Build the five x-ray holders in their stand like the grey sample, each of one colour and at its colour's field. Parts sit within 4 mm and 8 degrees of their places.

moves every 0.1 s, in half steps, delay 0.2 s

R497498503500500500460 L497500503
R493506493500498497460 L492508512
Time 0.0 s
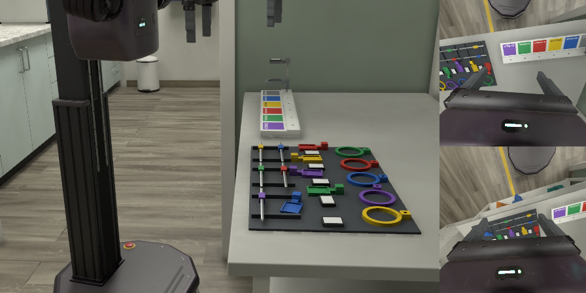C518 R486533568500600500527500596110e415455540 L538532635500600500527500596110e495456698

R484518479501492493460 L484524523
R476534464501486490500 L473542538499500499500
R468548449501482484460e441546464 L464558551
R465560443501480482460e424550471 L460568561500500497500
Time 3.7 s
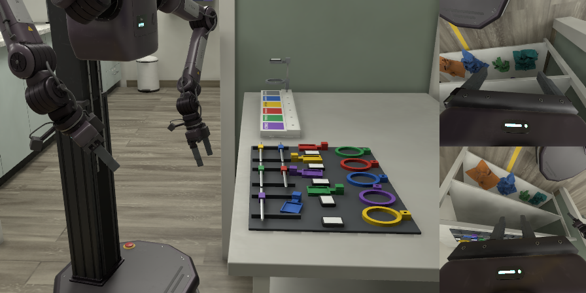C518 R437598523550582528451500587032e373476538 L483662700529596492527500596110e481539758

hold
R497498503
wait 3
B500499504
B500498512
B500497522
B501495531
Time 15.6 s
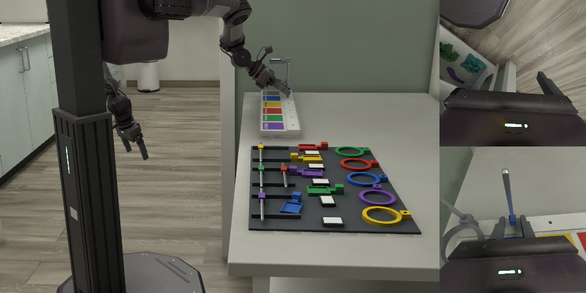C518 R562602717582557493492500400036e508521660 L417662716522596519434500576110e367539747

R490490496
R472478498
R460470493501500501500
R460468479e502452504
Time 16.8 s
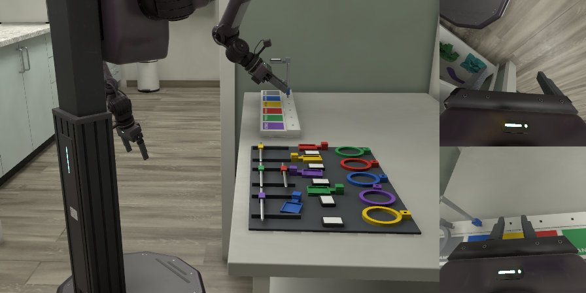C518 R556594689578562494492501400036e522497648 L417662716522596519434500576110e367539746

R538494397500500508500
R543494398499500507500e544482391
R546494401499500507500e540496377
R546494403500500508500e535514353
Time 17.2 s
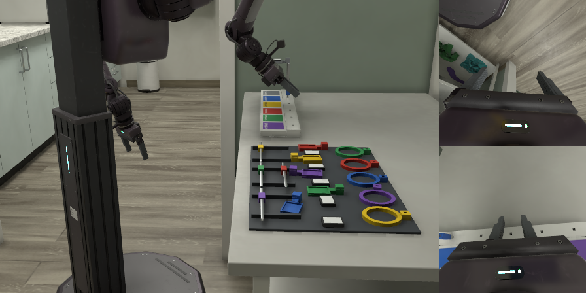C518 R563592667574567495493501400036e534489628 L417662716522596519434500576110e367539746

R548494403500500508500e524534332
R551494403500500506500e504544324
R554494403500500506500e483554332
R556494404500500506500e459560337
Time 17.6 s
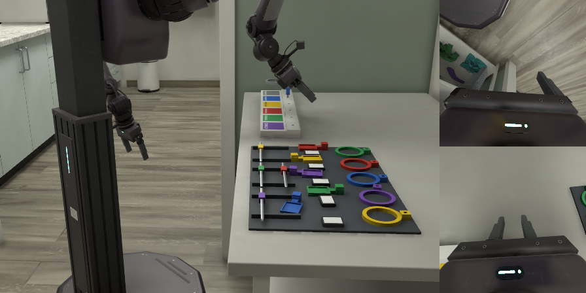C518 R573591646569572495493500400036e541492596 L417662716522596519434500576110e367539746

R553494404500500506500e445562356
R551496403500500506500e436560378
R550496402500500506500e432546402
R543498398500500506500
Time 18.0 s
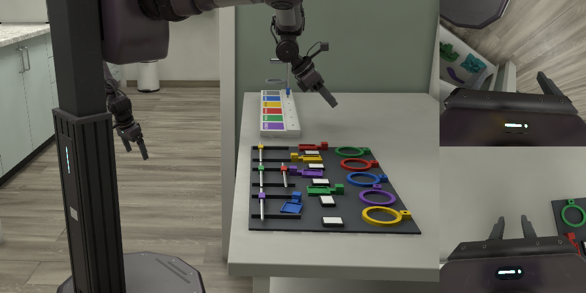C518 R585590625566575495493500400036e533504561 L417662716522596519434500576110e367539746

R537500398500500506500
R531502398500498506500
R526506396499498507500
R518508395500500506500
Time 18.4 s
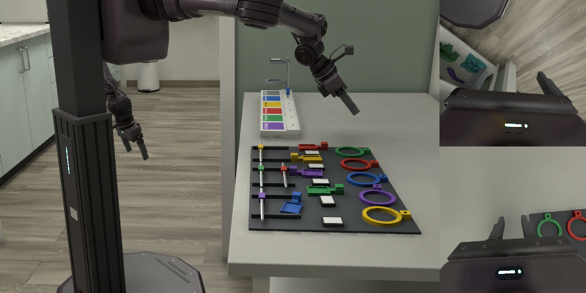C518 R596590603562578495493500400036e518512542 L417662716522596519434500576110e367539746

R513510395500500506500
R508512394500500506500e452514472
R503512394500500506500e455516478
R494514394500500506500e457508479
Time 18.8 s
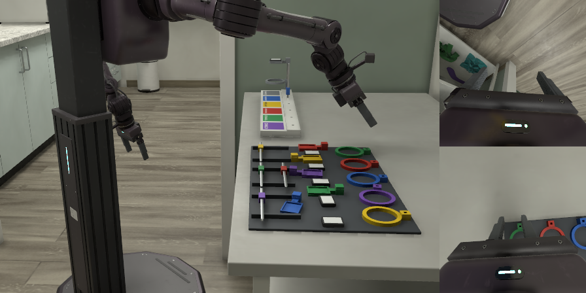C518 R600592580558581496493500400036e506516533 L417662716522596519434500576110e367539746

R489516394500500506500e463504485
R486520394500500506500e466508487
R482520399500500506500
R478520406500500506500
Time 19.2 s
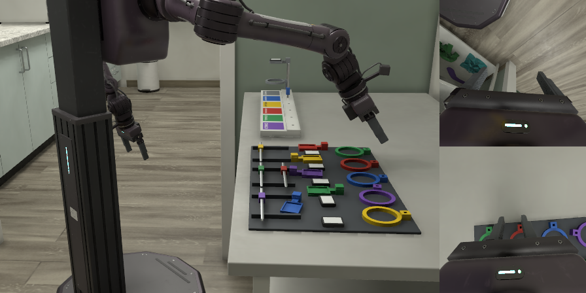C518 R600596556554584496493500400036e496518528 L417662716522596519434500576110e367539746

R478516420
R482512437500500503500
R487506461
hold
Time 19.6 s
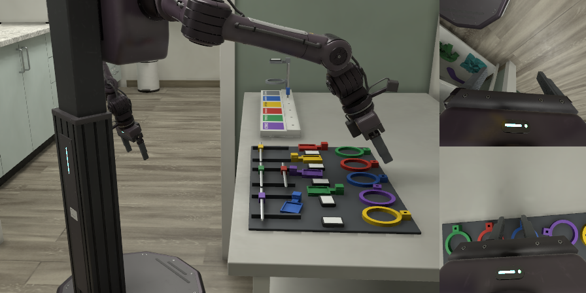C518 R596601535551586497494500400036e490518526 L417662716522596519434500576110e367539746

hold
hold
R497498500
R497498500e497508500
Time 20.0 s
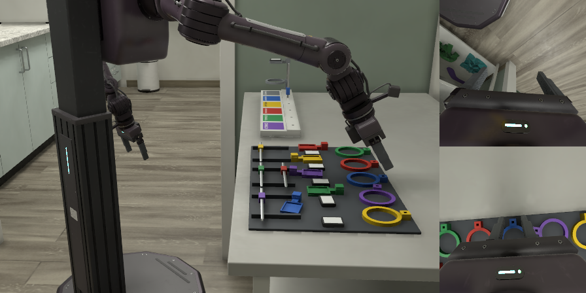C518 R595602530550587497494500400036e490518526 L417662716522596519434500576110e367539746

R496498502
hold
R497496503
hold
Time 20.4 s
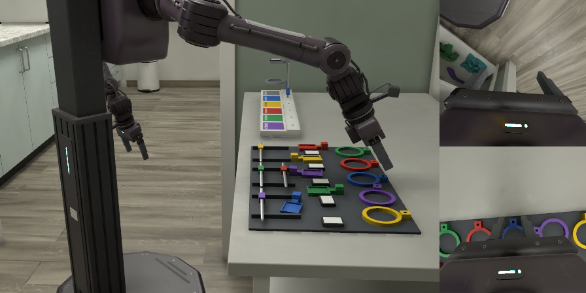C518 R595602530550587497494500400036e489519526 L417662716522596519434500576110e367539746

R497498500
R497502500
R497518500
R499534499
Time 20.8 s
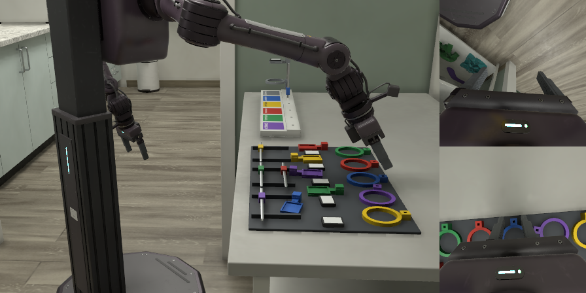C518 R595602531550587497494500400036e489519526 L417662716522596519434500576110e367539746

R499538499
R497532500
R497516500
hold
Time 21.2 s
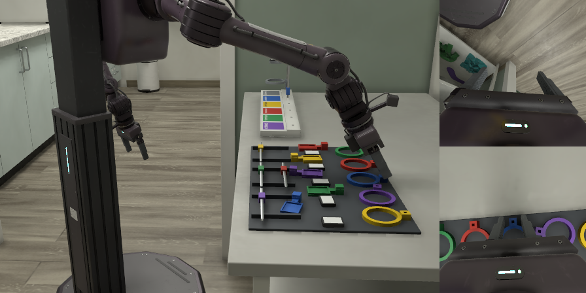C518 R595608530550587497494500400036e491519526 L417662716522596519434500576110e367539746

hold
R497498500500500500464
R497498500
hold
hold
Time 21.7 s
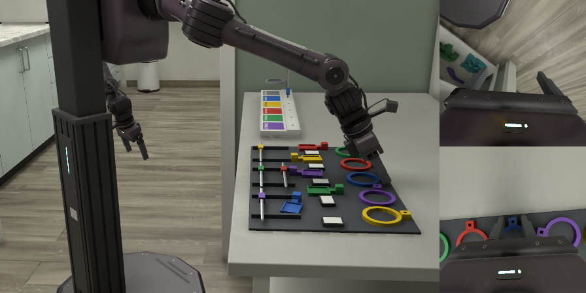C518 R595611530550587497494500400036e492519527 L417662716522596519434500576110e367539746

hold
hold
hold
hold
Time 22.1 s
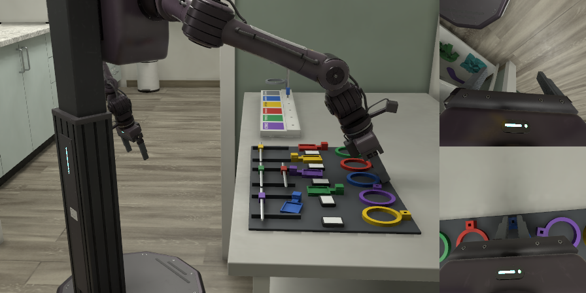C518 R595611530550587497494500400017e492519527 L417662716522596519434500576110e367539746

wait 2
R499478501
R499458507e487502496
R498458526
R502466551
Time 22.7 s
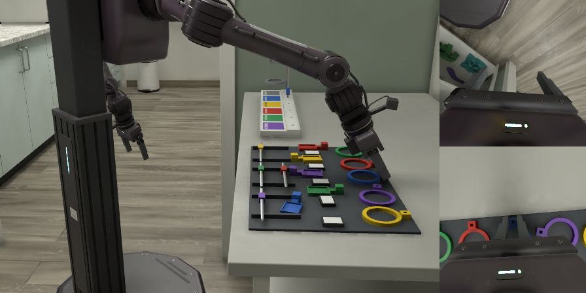C518 R595608531550587497494500400017e491519527 L417662716522596519434500576110e367539746

R504472575
R507476593
R507476602e534500513
R506476603e539502517
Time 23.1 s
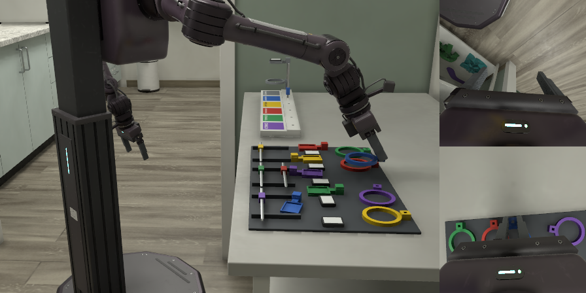C518 R596601543550587497494500400017e491518527 L417662716522596519434500576110e367539746

R504476602e545496519
R503476603e552488523
R496476602e551490525
R493474602
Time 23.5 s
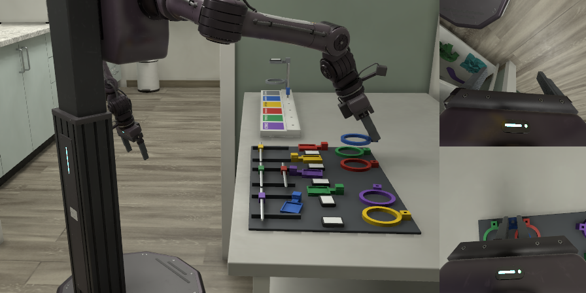C518 R598596566550587497494500400017e500518530 L417662716522596519434500575110e367539746

R486474601
R481474600
R479474600
R476472600
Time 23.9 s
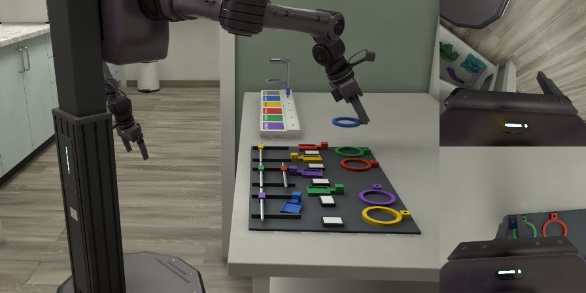C518 R596591589550587497494500400017e511515536 L417662716522596519434500576110e367539746

R473472597500502500500
R468472596
R466472596e557470571
R463472596e553468576
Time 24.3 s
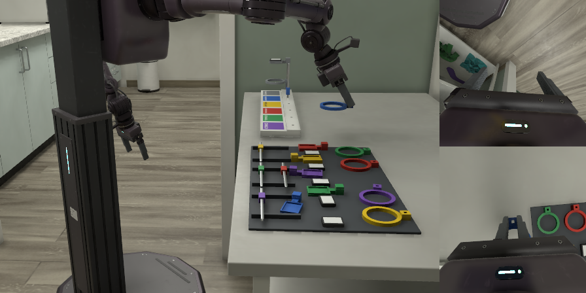C518 R591585611550586496493500400017e523510546 L417662716522596519434500576110e367539746

R464470595e547466582
R460474594e542466587
R461474595e535456595
R460474594e525440602
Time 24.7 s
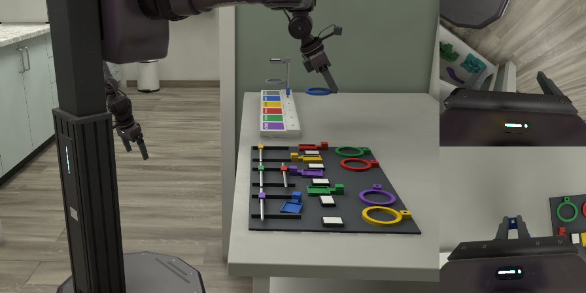C518 R583580632550586496493500400017e534504562 L417662716522596519434500575110e367539746

R460474594e514434608
R461476595e503438612
R463478596e493446614
R464480595e483452612
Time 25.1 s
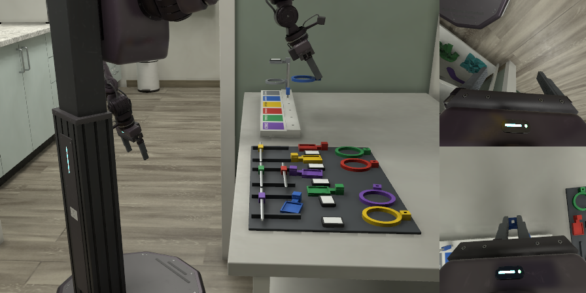C518 R575574653550586496493500400017e540492584 L417662716522596519434500576110e367539746

R466484596e480468607
R466486596e477486604
R466490596e467486603
R470490597e460490602
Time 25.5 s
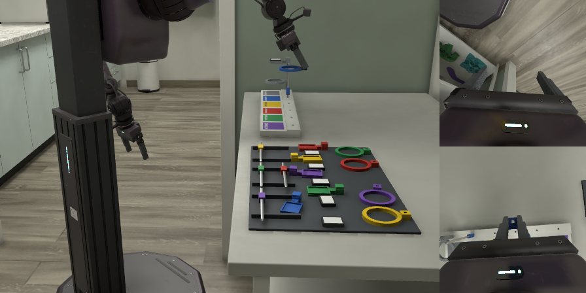C518 R567571675550587496493500400017e537481608 L417662716522596519434500576110e367539746

R471494599e453496601
R473498597e446504600
R476502594e447520593
R479504587e451532583
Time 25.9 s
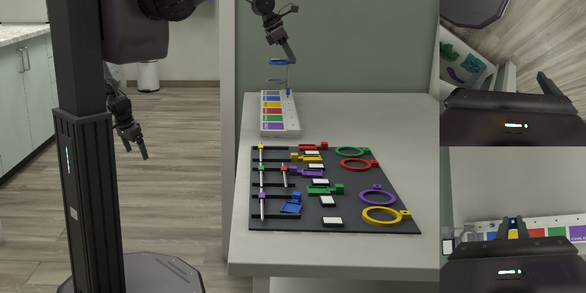C518 R561569697550587496493500400017e528479630 L417662716522596519434500575110e367539746

R486506569
R491504546
R495502520
hold
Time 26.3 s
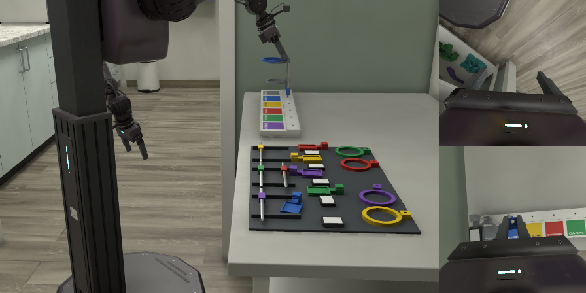C518 R557571715550587496493499400017e517484648 L417662716522596519434500576110e367539746

hold
hold
hold
R499498499500502500500
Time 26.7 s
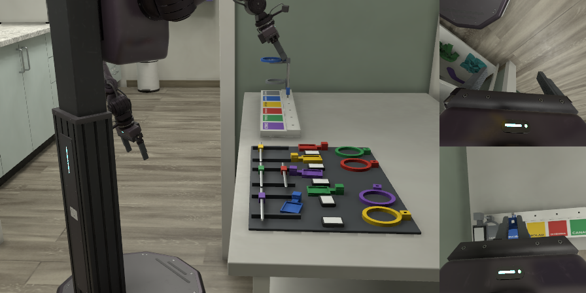C518 R557571717550587496493500400017e516485650 L417662716522596519434500576110e367539746

R506500497
R515502495
R520502494
R521502492
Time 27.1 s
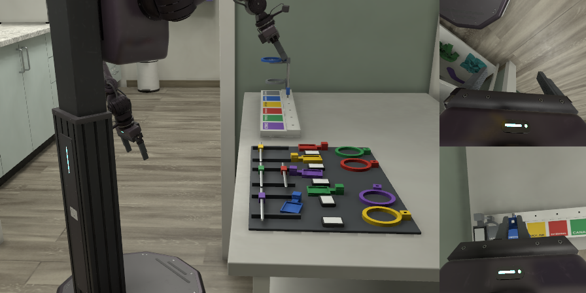C518 R557571717550586496492500400017e515486651 L416662716522596519434500576110e367539746

R515504495
R507510498
R500518497500500500500
R498522496
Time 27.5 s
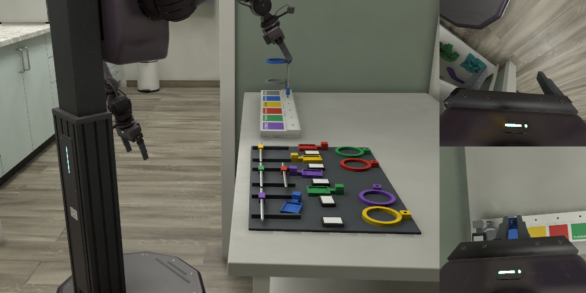C518 R561572717550587496492500400017e516487650 L417662716522596519434500576110e367539746

R498518496
hold
hold
hold
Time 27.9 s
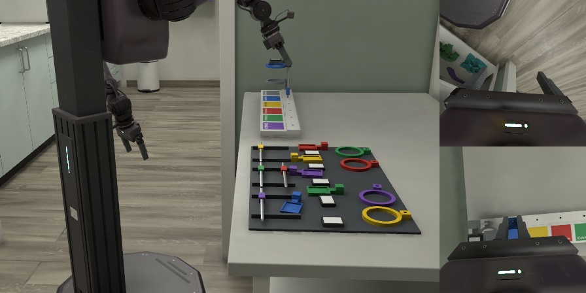C518 R561576717550587496492500400017e517490651 L417662716522596519434500576110e367539746

hold
R501500496
R503500494
hold
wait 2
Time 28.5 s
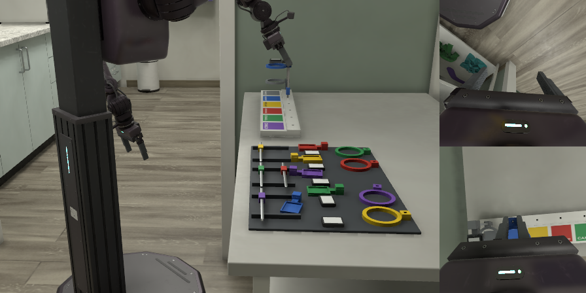C518 R562577717550587496492500400017e517490651 L417662716522596519434500576110e367539746

R498514496
R498532496
R500550497
R500556497
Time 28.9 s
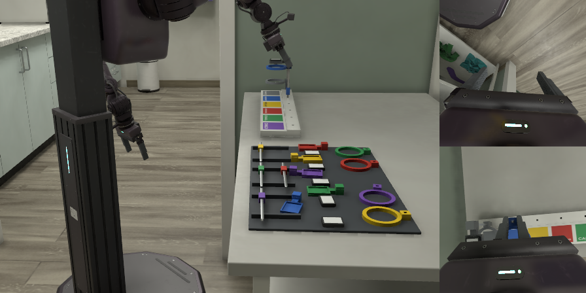C518 R561579716550587496492500400017e517490651 L417662716522596519434500576110e367539746

R498556496
R498550496
R501538496
R500524497500500500519e499528504
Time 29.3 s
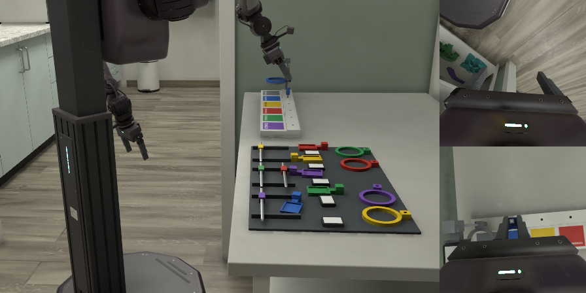C518 R561591716550587496492500400017e517498653 L417662716522596519434500576110e367539746

R500510497e501522501
Re500510500
hold
hold
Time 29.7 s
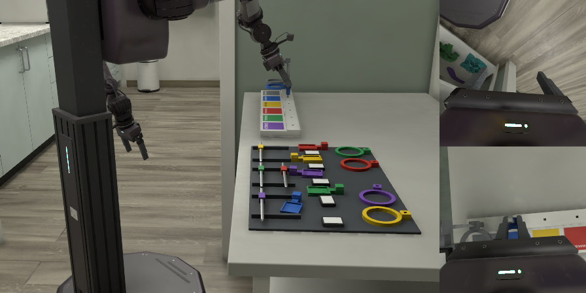C518 R562596716550587496492500400020e518503654 L416662716522596519434500575110e367539746

hold
hold
R498498496
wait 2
R483484498
R465472497
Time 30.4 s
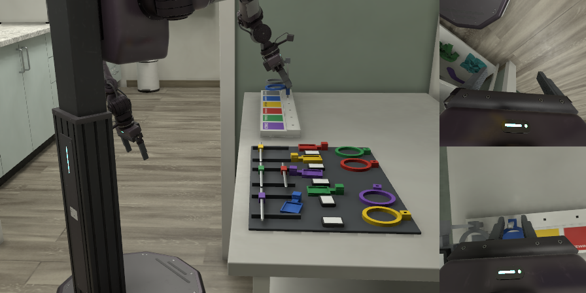C518 R562596716550587495492499400036e518503654 L417662716522596519434500576110e367539746

R457466490500496500500
R461470475499492501500
R481484450497488506500
R503498423496482507500
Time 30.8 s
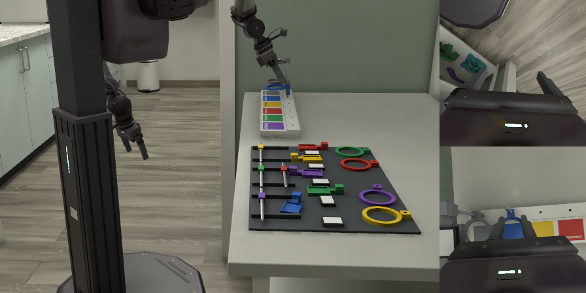C518 R555590715550587496494499400036e518498652 L416662716522596519434500576110e367539746

R513506406493476507500e552464417
R514510396493472507500e552474409
R514510393493472507500e554492395
R513510392492472509500e553514383
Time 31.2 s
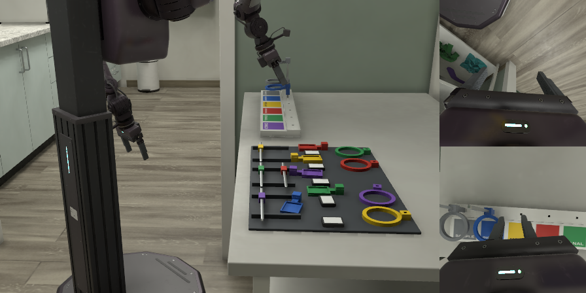C518 R555590698546589500509495401036e528490638 L417662716522596519434500576110e367539746

R514508393492472509500e543518377
R514508393493474507500e530520376
R514508393495476506500e518522375
R513506392495478506500e506530372
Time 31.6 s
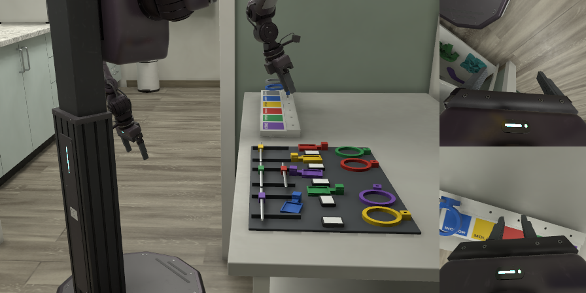C518 R558592675540591505531492405036e539491612 L417662716522596519434500576110e367539746

R513504392495480506500e493534371
R511504393495482506500e479538369
R510502392495482506500e467542374
R511502391496484504500e454536382
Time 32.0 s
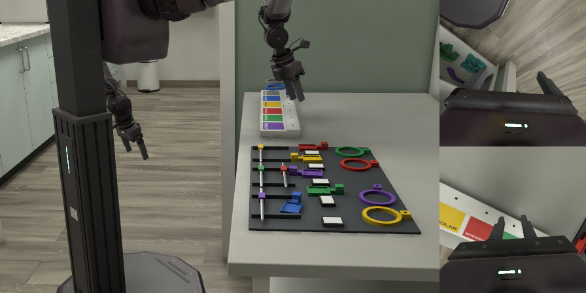C518 R561594652535593508547490412036e541497583 L417662716522596519434500576110e367539746

R511500391496486504500
R508500394496486504500
R507500392496486504500
R508498391496488502500
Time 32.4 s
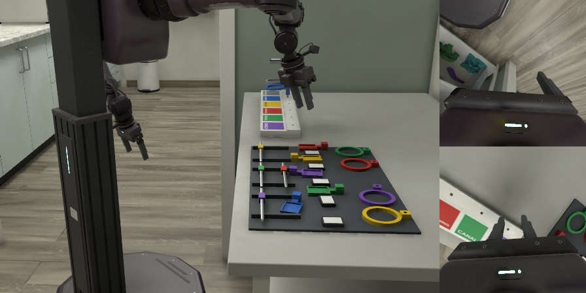C518 R563594628530595509557489419036e531505556 L417662716522596519434500576110e367539746

R508496391496488502500
R506498394497488503500
R503500394496488504500e426518456
R501500392494486503500e432502465
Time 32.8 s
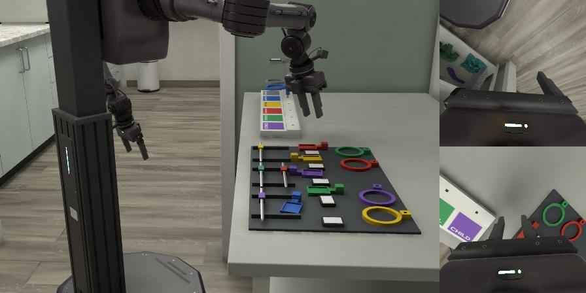C518 R565594605527596509565489425036e512516537 L417662716522596519434500576110e367539746

R500502391494484503500e438488470
R498502392496482504500e445488477
R494502394495480506500e450488481
R491506394495480506500e463480487
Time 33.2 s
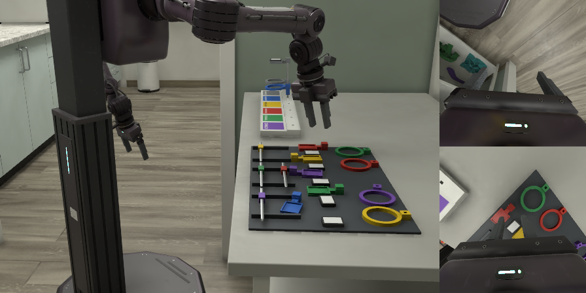C518 R566595581523597509574489433036e496517528 L417662716522596519434500576110e367539746

R490508393495478506500
R490508393493476505500
R489508394492474506500
R484510393493474507500e494468500
